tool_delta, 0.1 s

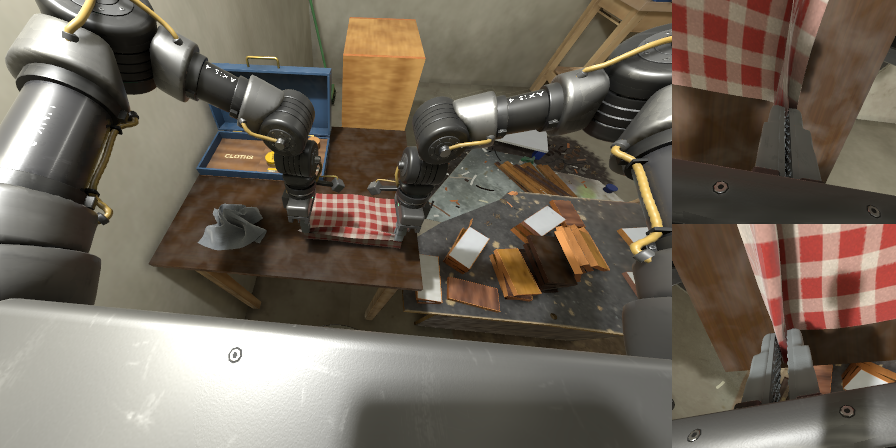R 166 516 289, -2 98 -19, 9 19 98, 8. L -81 515 312, -2 98 -19, -9 -19 -98, 2. Head 5 58. Camera 585, 0 85 53, 100 0 0

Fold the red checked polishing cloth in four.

R500518490505501500498 L500483490495499500498
